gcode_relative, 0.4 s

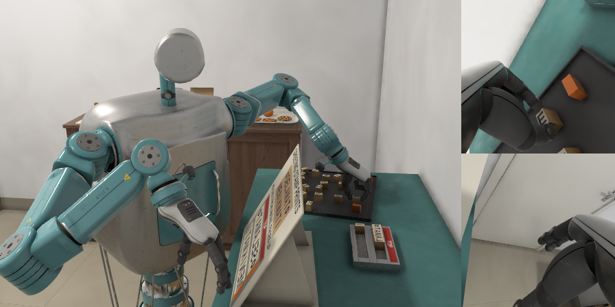R 468 -239 176, 0 0 -100, 100 0 0, 96, tips 15 -12 123, 21 106 124, 4 106 125. L 346 512 34, -10 19 -98, -90 -44 1, 9, tips 15 -30 124, 15 -64 125, 6 -44 69. Base. Camera 1032 -710 650, -68 66 -32, 71 71 -3

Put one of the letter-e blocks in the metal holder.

T2 G91 G1 X0.0 Y0.0 Z6.0 A0.0 B0.0 C0.0 S0.0
T2 M100 (middle) 0.1 -0.1 -3.2
